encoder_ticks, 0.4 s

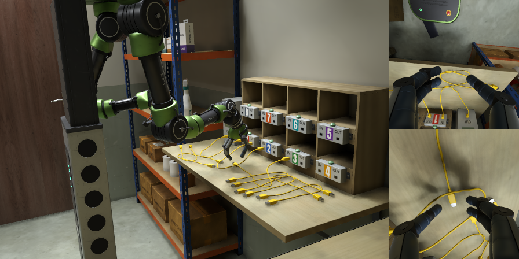R joints -26 8 90 -16 -63 -140, 531 -7 914, -3 15 -99, -99 14 5, 45, tips 0 -32 145, 12 31 147, -12 31 147. L joints -27 -35 135 -43 -104 -66, 284 219 977, 27 0 -96, 0 100 0, 46, tips 0 32 145, 12 -32 146, -12 -31 146. Torso joints 755. Base. Camera -244 -1295 1402, 40 89 -23, 91 -42 -5
1752,2134,3074,1868,1330,457,45,0,-32,145,12,31,147,-12,31,147,1736,1652,3588,1554,862,1293,46,0,32,145,12,-32,146,-12,-31,146,755,0,0,2048

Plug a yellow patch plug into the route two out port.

1751,2140,3058,1881,1344,436,32,0,-24,145,12,23,147,-12,23,147,1736,1652,3588,1554,862,1293,47,0,33,145,12,-32,146,-12,-31,146,755,0,0,2048
